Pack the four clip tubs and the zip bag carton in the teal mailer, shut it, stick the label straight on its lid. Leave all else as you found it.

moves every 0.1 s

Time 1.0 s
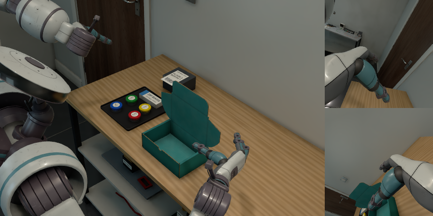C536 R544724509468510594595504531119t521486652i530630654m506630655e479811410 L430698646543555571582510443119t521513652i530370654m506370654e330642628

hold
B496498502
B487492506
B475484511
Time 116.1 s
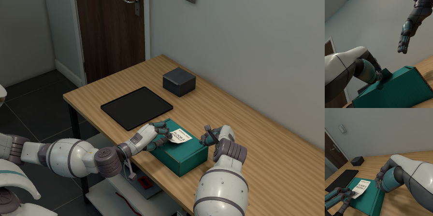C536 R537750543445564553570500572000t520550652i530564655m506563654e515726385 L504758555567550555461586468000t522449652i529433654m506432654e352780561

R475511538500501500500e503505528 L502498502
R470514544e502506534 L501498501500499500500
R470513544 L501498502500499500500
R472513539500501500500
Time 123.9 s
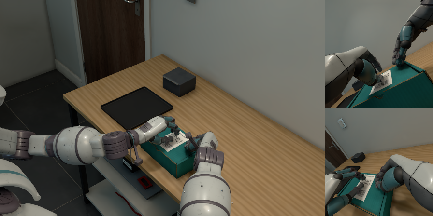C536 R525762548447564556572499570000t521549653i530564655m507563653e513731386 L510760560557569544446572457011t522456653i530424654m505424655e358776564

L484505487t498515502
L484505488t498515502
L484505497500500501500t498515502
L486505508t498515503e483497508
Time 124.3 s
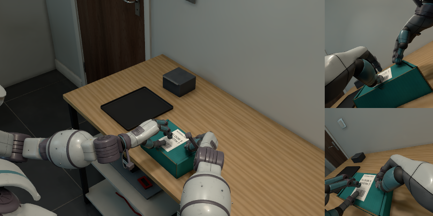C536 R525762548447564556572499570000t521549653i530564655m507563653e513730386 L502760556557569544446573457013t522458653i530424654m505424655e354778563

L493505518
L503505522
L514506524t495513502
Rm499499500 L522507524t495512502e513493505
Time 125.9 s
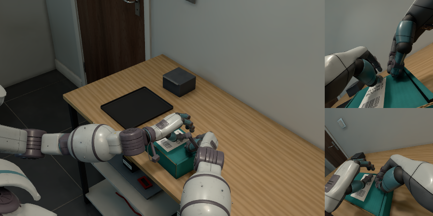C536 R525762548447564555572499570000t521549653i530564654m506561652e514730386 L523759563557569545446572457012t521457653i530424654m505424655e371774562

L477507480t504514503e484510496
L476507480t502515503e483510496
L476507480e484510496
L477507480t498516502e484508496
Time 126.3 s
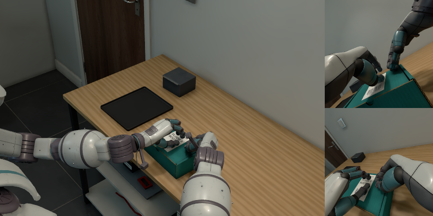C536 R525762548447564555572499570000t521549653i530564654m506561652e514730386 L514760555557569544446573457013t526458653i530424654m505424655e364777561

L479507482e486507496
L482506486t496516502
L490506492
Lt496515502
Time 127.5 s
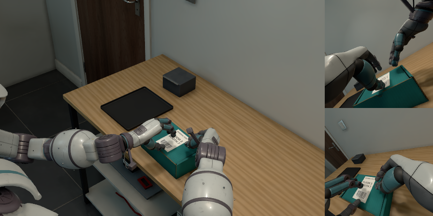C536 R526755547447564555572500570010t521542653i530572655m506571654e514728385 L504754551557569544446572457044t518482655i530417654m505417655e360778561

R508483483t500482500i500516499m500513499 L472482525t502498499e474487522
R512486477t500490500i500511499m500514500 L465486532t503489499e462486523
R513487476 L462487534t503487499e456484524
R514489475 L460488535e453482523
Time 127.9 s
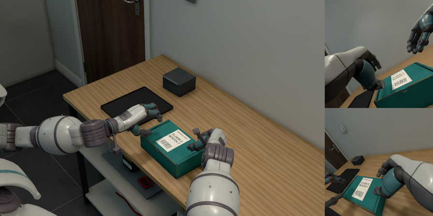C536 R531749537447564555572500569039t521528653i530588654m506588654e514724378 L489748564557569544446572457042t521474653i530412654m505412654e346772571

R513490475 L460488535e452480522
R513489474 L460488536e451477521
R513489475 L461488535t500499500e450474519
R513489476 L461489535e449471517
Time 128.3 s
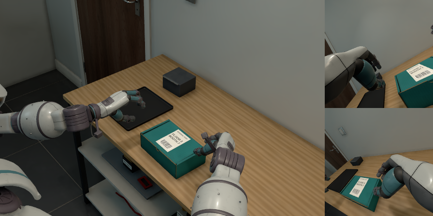C536 R536745527447564555572500569040t521528653i530588655m506588654e513720369 L473743578557569544446572457040t521473653i530412654m505412654e326763580

R513490477 L463489533e451469515
R510492481 L471492526
R507495487 L480494518
R503498494 L491497509
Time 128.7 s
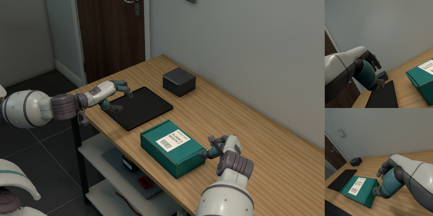C536 R540742520447564555572500569040t521528653i530588655m506588654e511718363 L462739588557569544446572457040t521473653i530412654m505412654e309752584

R502500498 L498500503
hold
hold
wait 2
L499499500
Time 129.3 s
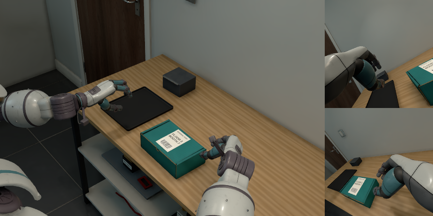C536 R540742520447564555572500569040t521528653i530588655m506588654e511718363 L462740589557569544446572457040t521473653i530412654m505412654e308752584

L498499500
hold
hold
hold
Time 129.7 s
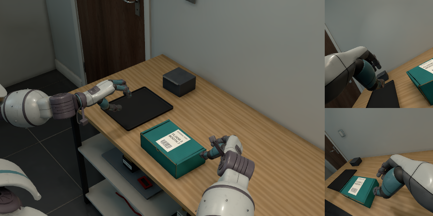C536 R540742520447564555572500569040t521528653i530588655m506588654e511718363 L461739589557569544446572457040t521473653i530412654m505412654e307751585

hold
hold
hold
hold
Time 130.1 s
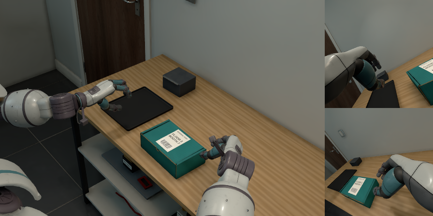C536 R540742520447564555572500569040t521528653i530588655m506588654e511718363 L461739589557570544446572457040t521473653i530412654m505412654e307751585

hold
hold
hold
hold
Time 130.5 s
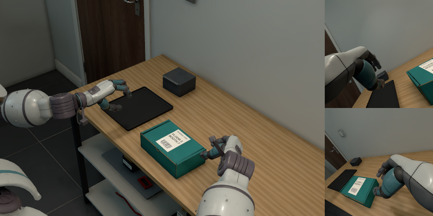C536 R540742520447564555572500569040t521528653i530588655m506588654e511718363 L461739589557570544446572457040t521473653i530412654m505412654e307751585

done
